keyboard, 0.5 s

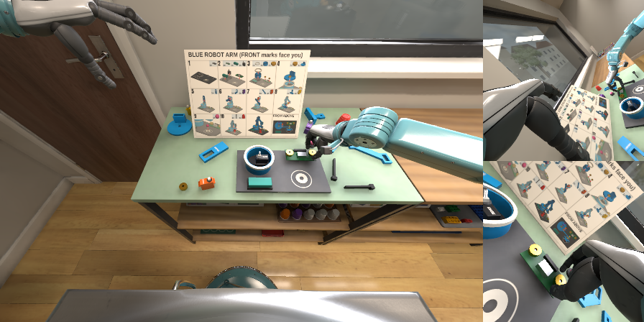R 243 429 360, 0 100 1, -20 -1 98, 19, tips 15 23 125, 15 70 125, 7 44 74. L -226 143 357, 44 86 25, -75 50 -43, 96, tips 15 17 121, 21 -110 122, 4 -111 123. Base. Camera 1275, 0 80 59, 100 0 0

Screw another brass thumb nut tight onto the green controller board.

R> d5 f2 i1 q6 x1 thumb -2 -1 0 L> x1
